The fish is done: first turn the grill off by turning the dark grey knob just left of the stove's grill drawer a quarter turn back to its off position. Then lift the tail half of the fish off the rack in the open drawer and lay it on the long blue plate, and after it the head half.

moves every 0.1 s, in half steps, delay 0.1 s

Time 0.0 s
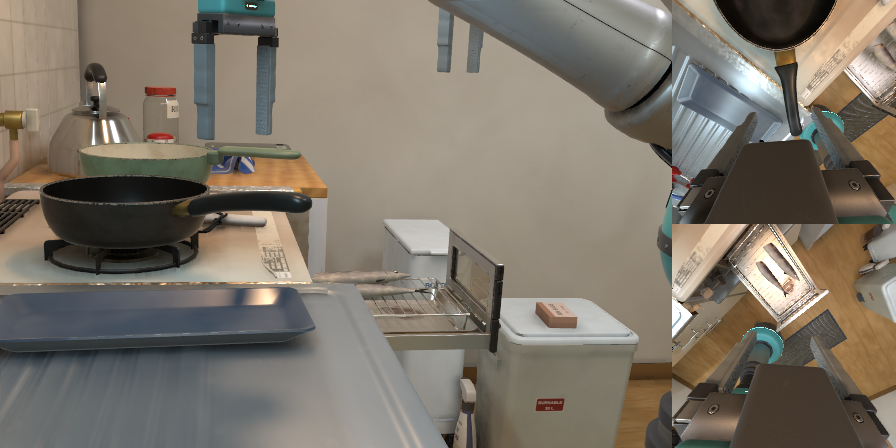C513 R546506539500600500560500580080e611462531 L473524463500600500559500581079e515478411

hold
R500506500 L500506500
R500518500e500518500 L500518500e500518500
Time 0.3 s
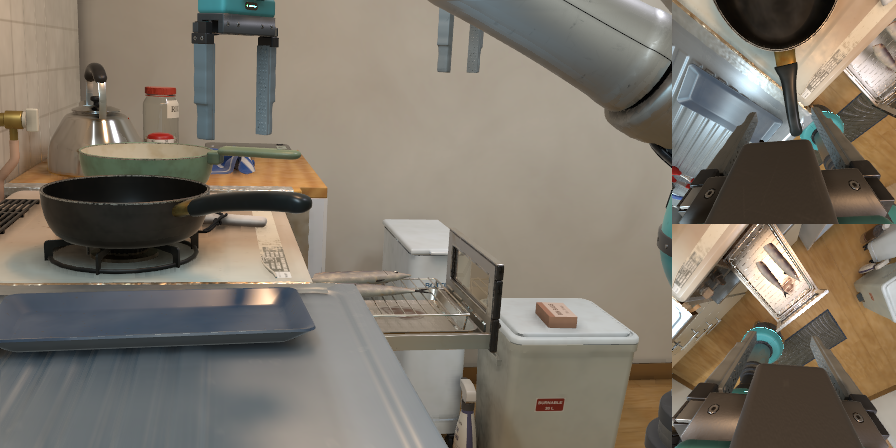C513 R546507539500600500560500580080e611462531 L473525463500600500559500581079e515478411

R500530500e500532498 L500530500e500532500
R500530500e500534498 L500532500e500534502
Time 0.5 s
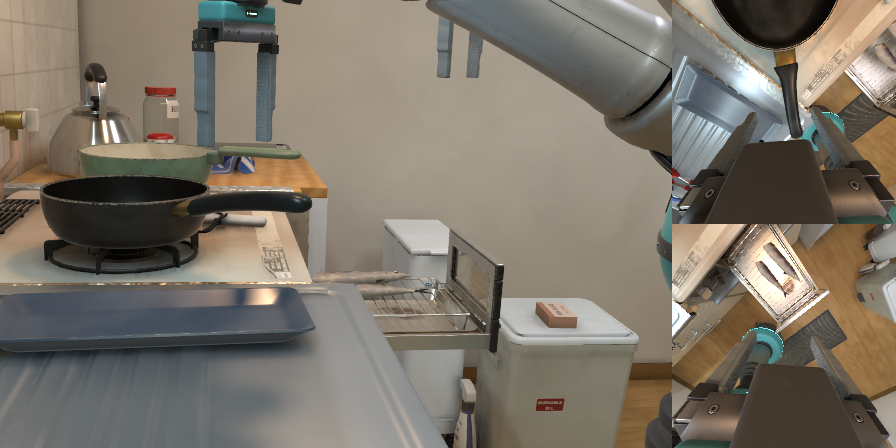C513 R546509539500600500560500580080e611463532 L473528463500600500559500581079e515479411

R500518500e500522498 L500518500e500520502
hold
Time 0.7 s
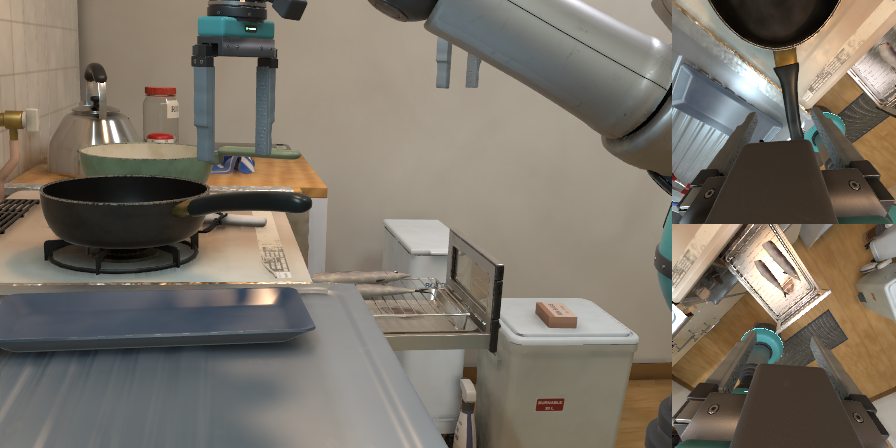C513 R546513539500600500560500580080e611467531 L473531463500600500559500581079e515483411

hold
hold
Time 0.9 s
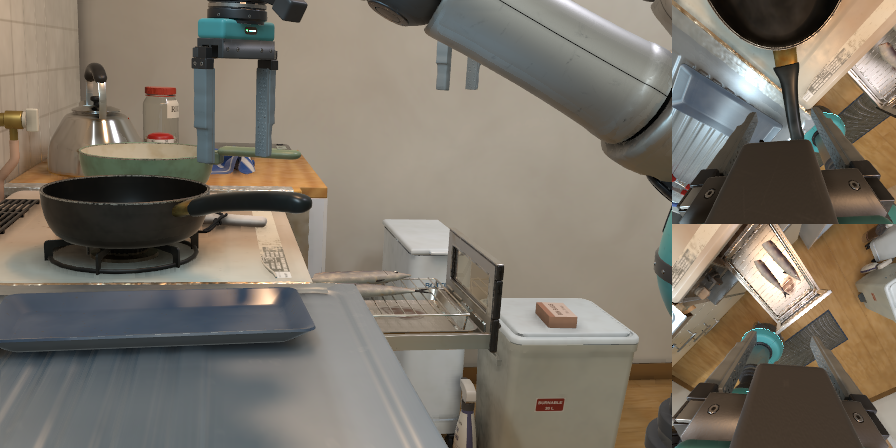C513 R546513539500600500560500580080e611468531 L473531463500600500559500581079e515484411

hold
R503492504 L507498509501498506500
R507478509 L517494520502498512491
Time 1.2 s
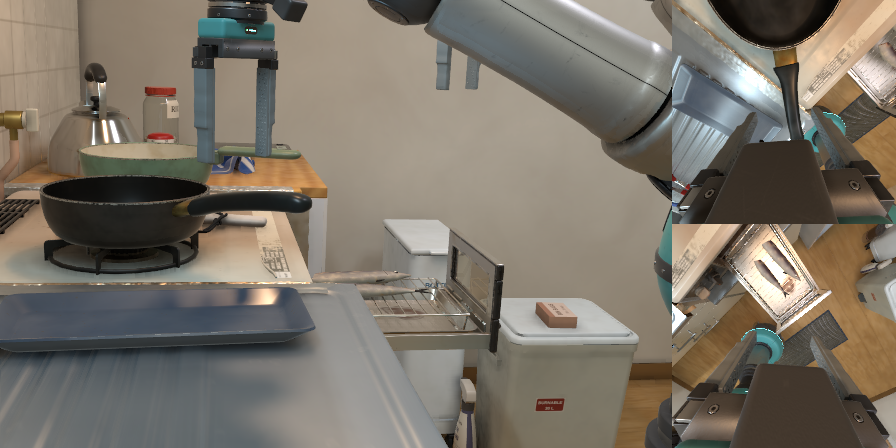C513 R546513539500600500560500580080e611468531 L473531463500600500559500581079e515484411

R515456516 L530490536504496524500
R518442524 L542492550505496534488
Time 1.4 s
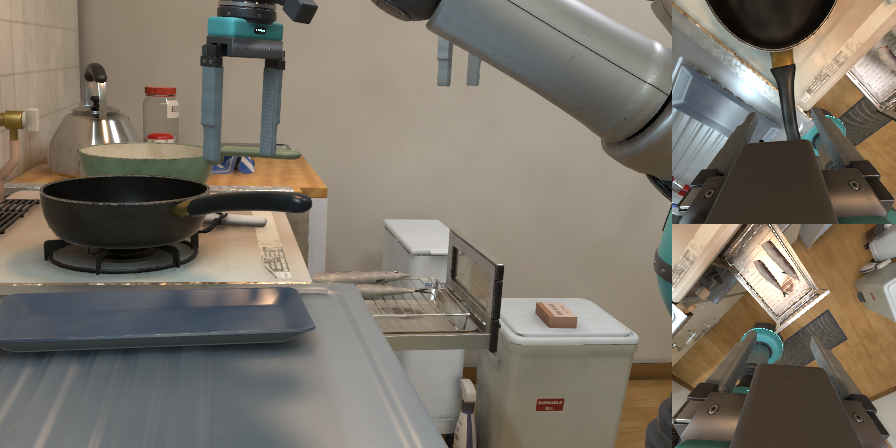C513 R546510540500600500560500580080e611468531 L475530465495600501558502581076e516483410

R520434527 L556500560508496539500
R520438525 L560512562510496541494e521466503
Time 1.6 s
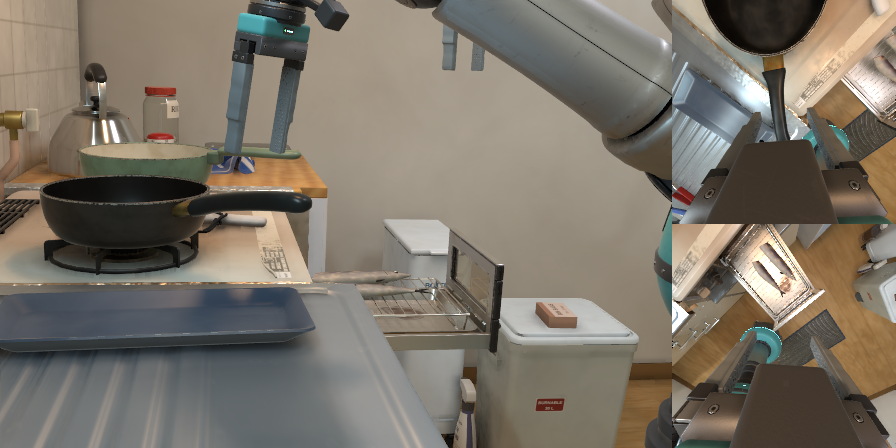C513 R548504542500600500560500580080e611467530 L480529471482598502556508582064e517480408

R513454518 L560526560510498541500
R508472513 L559540554510498539500
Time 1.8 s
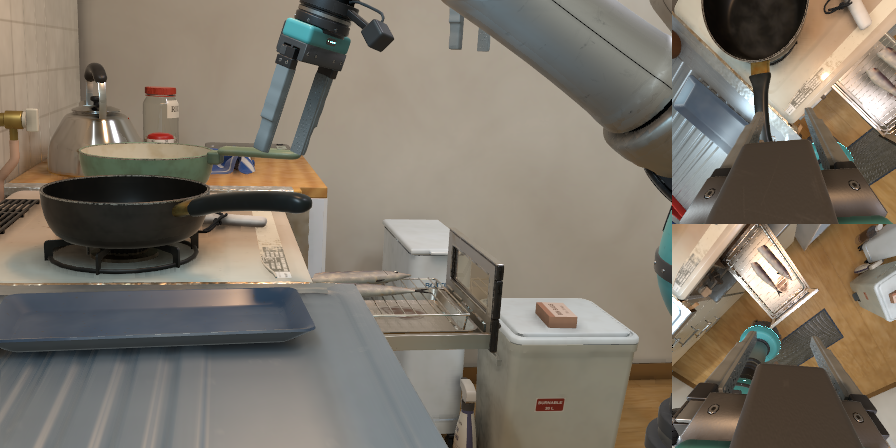C513 R550497545500600500560500580080e609466528 L486530478466594506553514583058e520477408

R503488508 L554554546510496537500
L549562543511496535500
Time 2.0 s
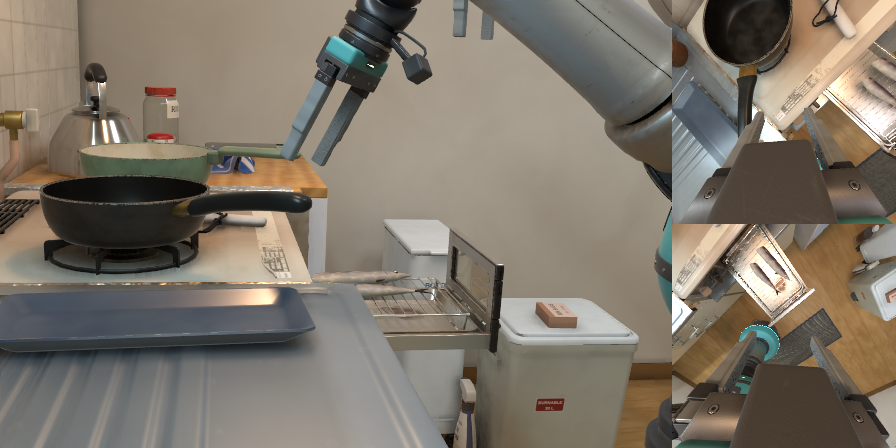C513 R551493547500600500560500580080e608466527 L493534484452587508550519584058e522474412

L544570538511494531500
L538576535512492528500e519510596
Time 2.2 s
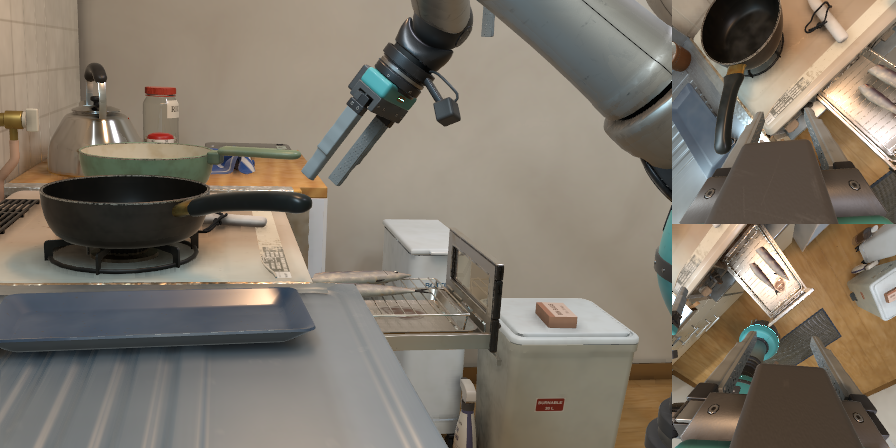C513 R552493547500600500560500580080e607466527 L497539488443581510547522585058e523473419

R500500500 L531580530513488530500
L526582526513486532500
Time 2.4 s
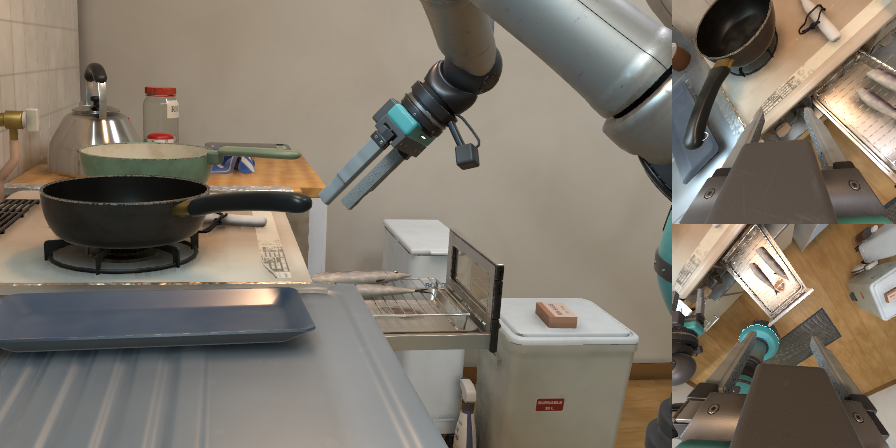C513 R551493547500600500560500580080e607466527 L502550493431572512541524588058e525474430

L520586525517486532500e514580615
L514590522520484535500e511610608
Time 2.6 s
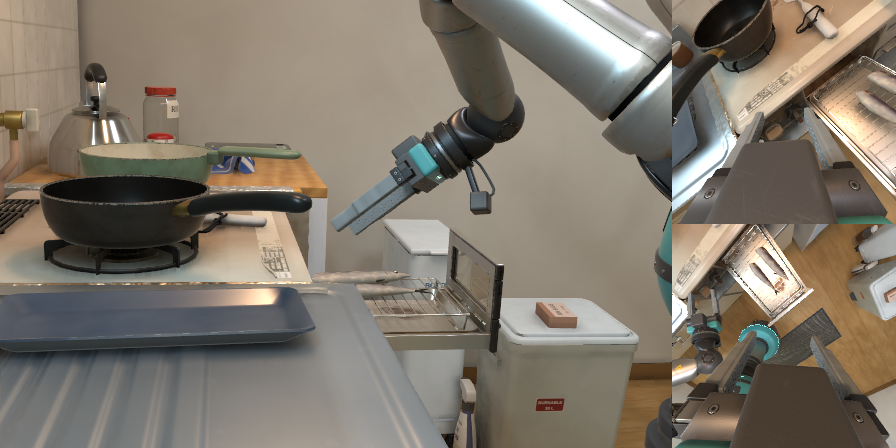C513 R552493547500600500560500580080e607466527 L505559496422562511533525591058e527479443

L507588517522482537500
L500584516524484537500e528630577
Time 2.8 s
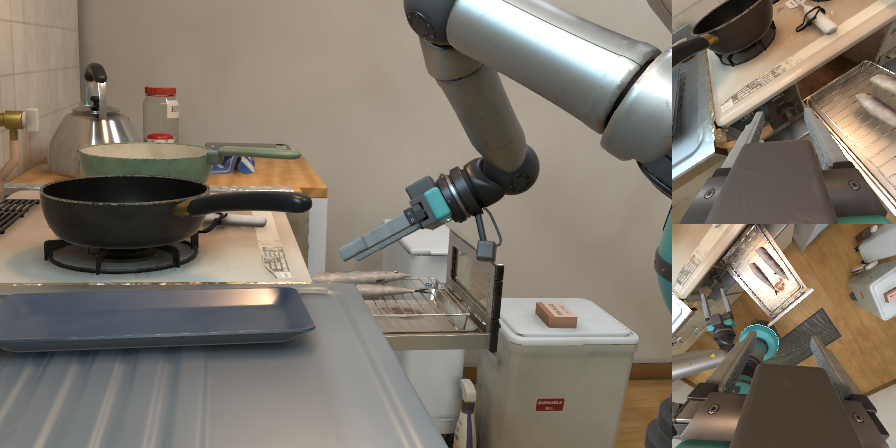C513 R552493547500600500560500580080e607465527 L507566498416554511527523594058e528491455

L494574513524484539500e520640548
Re499498496 L489564506522484537500e518640526
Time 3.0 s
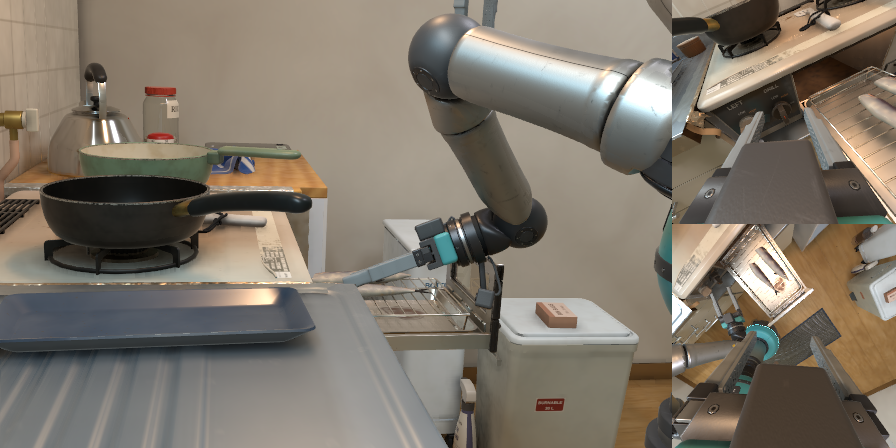C513 R552493547500600500560500580080e607466527 L507578500407536509515516597058e532505464

L488554500519486533500e520622509
L488542500516490528500e523596503
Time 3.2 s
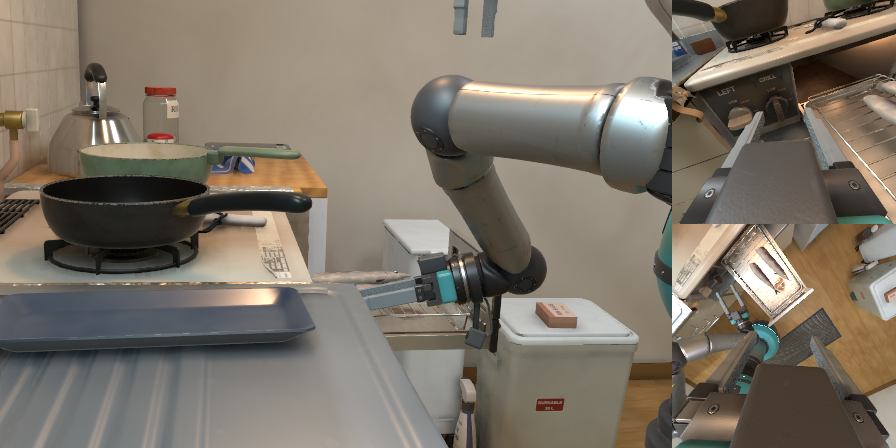C513 R551493547500600500560500580080e607466526 L506585501403522505507509599058e534521467

L492528499511494519500e516564498
L494516499508496511500e510536496
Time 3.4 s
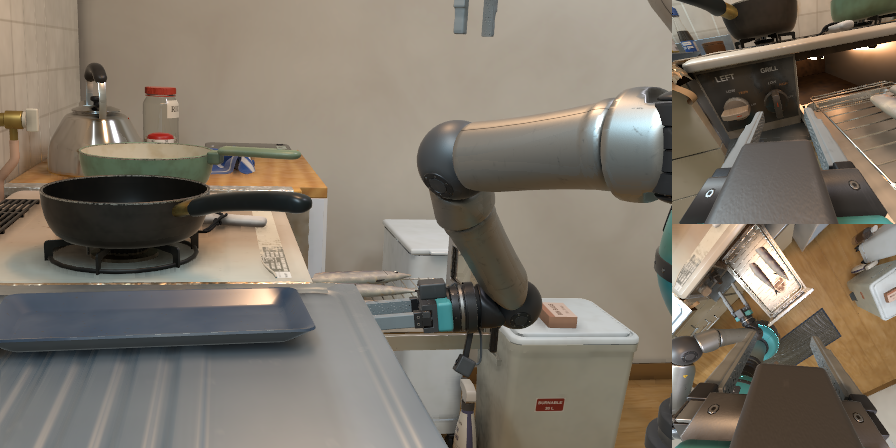C513 R552493547500600500560500580080e607465526 L504590501401510501502503600058e536532468

Le504516497
hold
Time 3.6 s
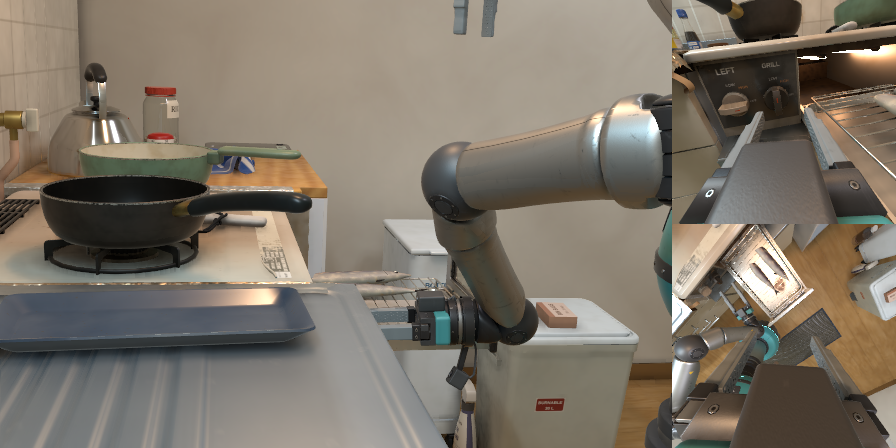C513 R552493547500600500560500580080e607465526 L504592501400506500500500600058e538536467

hold
hold
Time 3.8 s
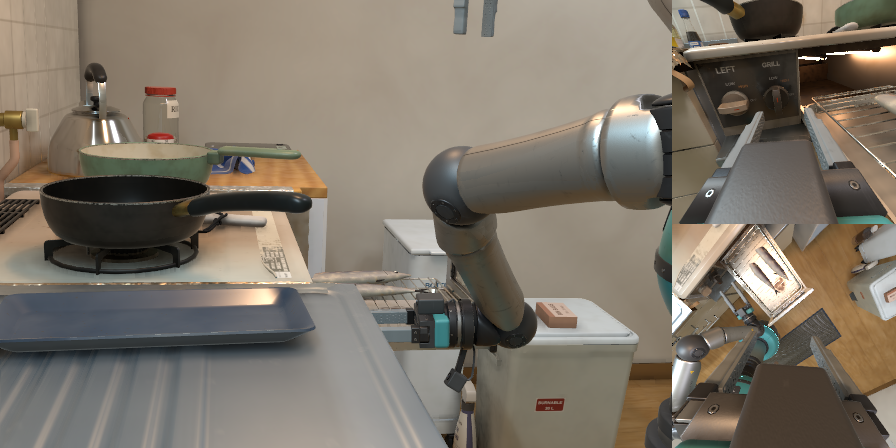C513 R552493547500600500560500580080e607465526 L504592501400505500500500600058e538537467

L491500497500498502478
L483498495501494504472
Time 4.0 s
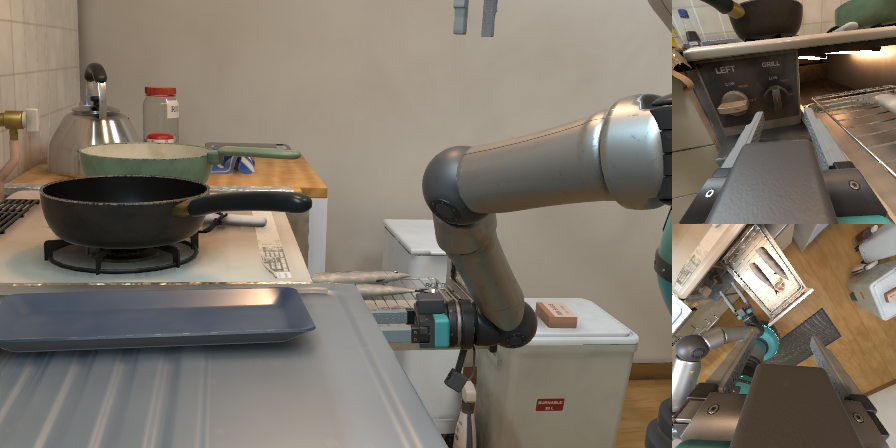C513 R552493547500600500560500580080e607465526 L504592501400505500500500600058e538537467

L475496494499490504500
L469494493499486506482e497514492
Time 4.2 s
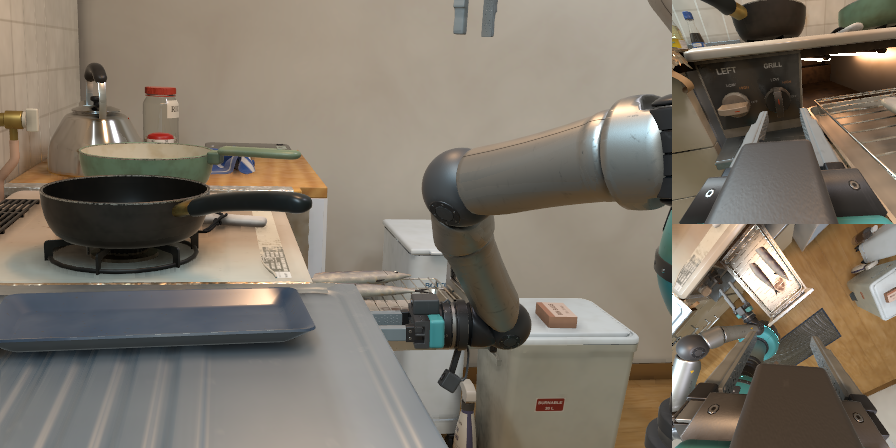C513 R552493547500600500560500580080e607465526 L501592500400503497497500600041e537537467

L469496493501486504500e492520487
L470498492500490502500e490518485
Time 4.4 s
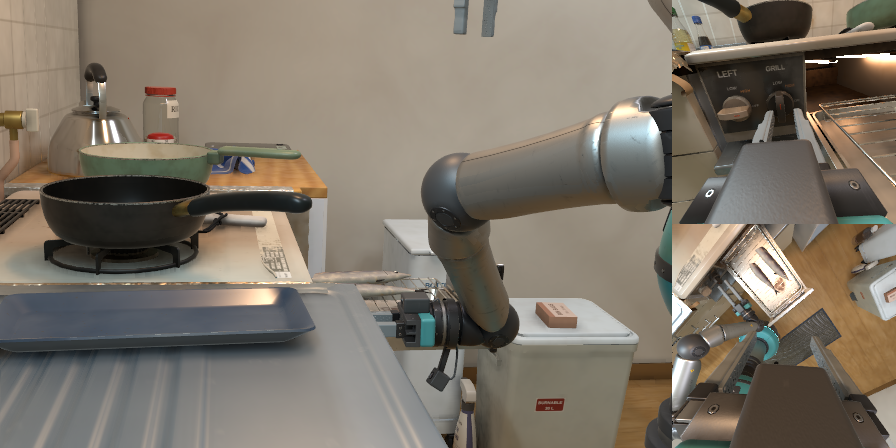C513 R552493547500600500560500580080e607465526 L498591499400501491491500600028e537539466

L479500495500494502500e492514487
L486500498500496500472e495510491
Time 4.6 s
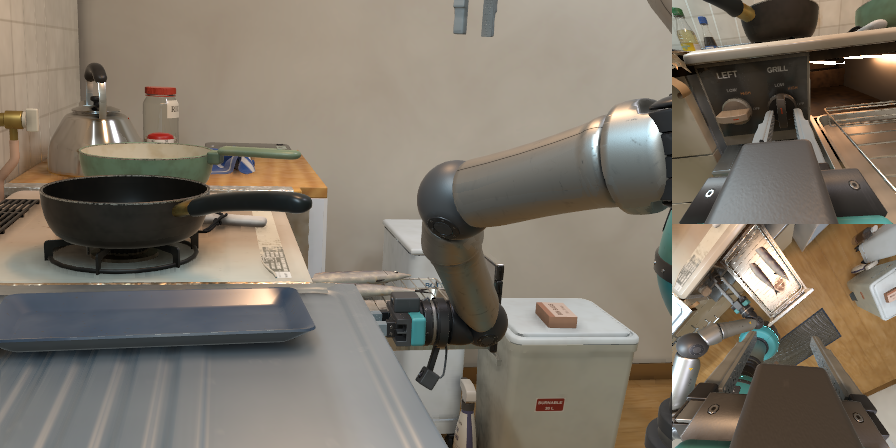C513 R552493547500600500560500580080e607465526 L495591498401500487487500599028e536541464

L494500499
hold
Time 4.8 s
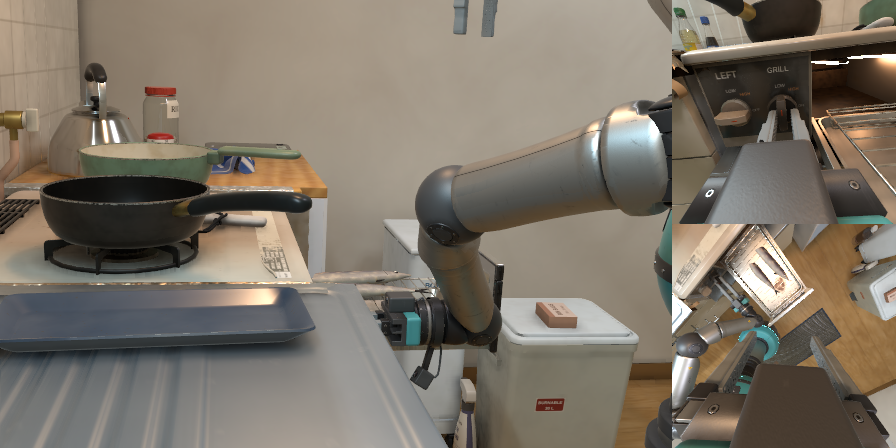C513 R552493547500600500560500580080e607465526 L493591498401501486486500599015e535542463

hold
L501502504496502501500
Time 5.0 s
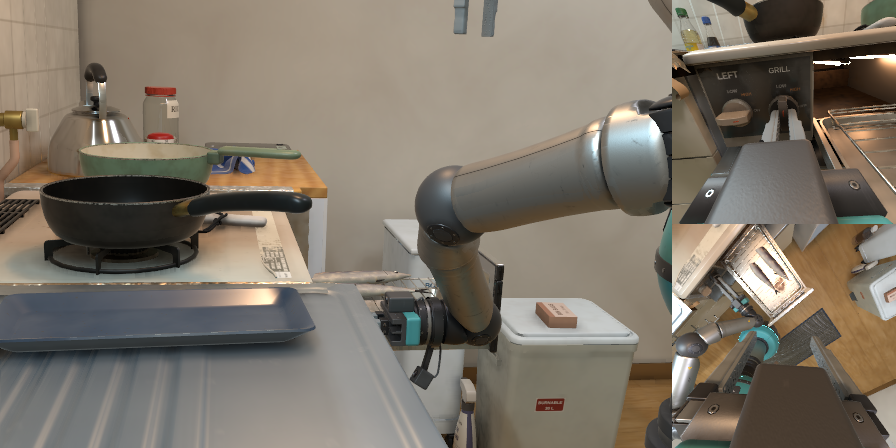C513 R552493547500600500560500580080e607465526 L493591498401500485485500599011e535542463

L501502504482502499500
L501502504463502496500
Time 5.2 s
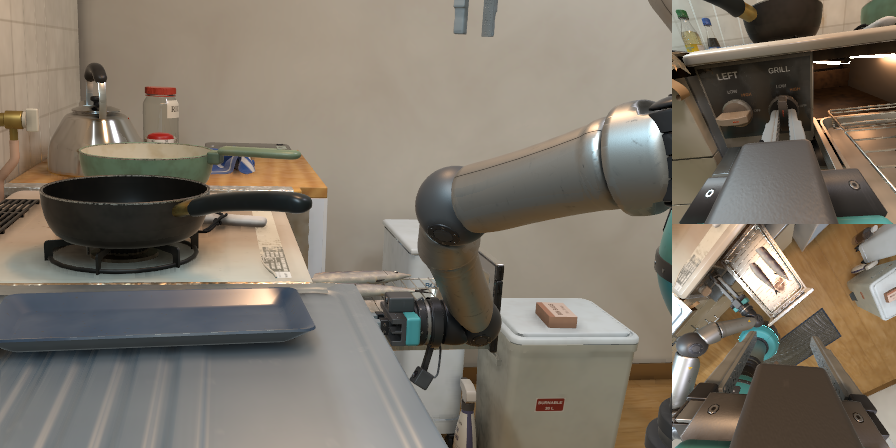C513 R552493547500600500560500580080e607465526 L493591498401500485485503599011e535542463

L501502504442502491500e500498502
L501502504424502490500e500502498
